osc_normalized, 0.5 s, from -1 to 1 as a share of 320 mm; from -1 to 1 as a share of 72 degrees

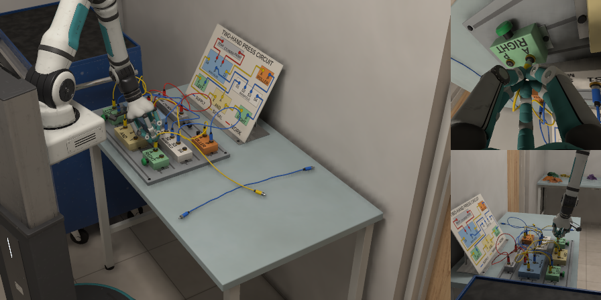R 424 12 99, 11 -44 -89, 99 -2 13, 8, tips 0 -12 148, 11 -3 147, 8 10 148, -6 9 147, -11 -4 147. Base. Camera -770 -1561 1346, 58 59 -55, 71 -70 0

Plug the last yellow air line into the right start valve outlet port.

[-0.001, 0.005, -0.030, 0.046, 0.009, 0.000, 1.00, 0.000, 0.000, 0.000, 0.000, 0.000, 0.000, 0.000, 0.000, 0.000, 0.000, -0.004, 0.000, 0.004, 0.003, -0.002, 0.000, 0.000, 0.000]
